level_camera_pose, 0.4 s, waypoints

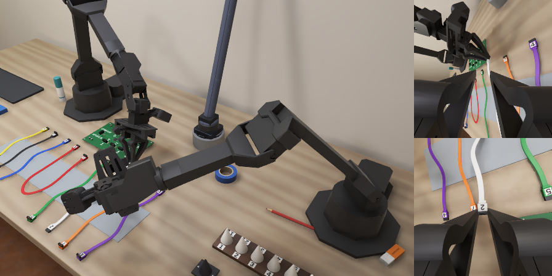R -206 636 762, -8 92 -38, -69 22 69, 13. L -201 572 647, -11 45 89, 34 85 -39, 20. Camera 691, 0 59 81, 100 0 0
R449659441492592462431522569013 L450643412489545589534585461020

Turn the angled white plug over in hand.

R452652437507583444450551570003 L449649422492546588535584459021
